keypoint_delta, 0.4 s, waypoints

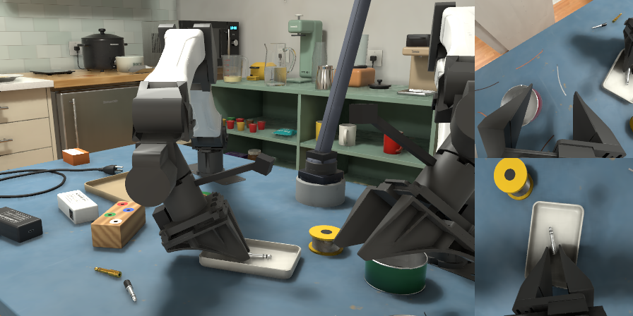R 7 311 645, 42 91 1, -1 1 -100, 19. L 129 223 480, -62 73 -28, -12 27 96, 75. Camera 1108, 0 25 97, 100 1 0

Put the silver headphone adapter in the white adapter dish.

R501494500498501500499501500 L500500500
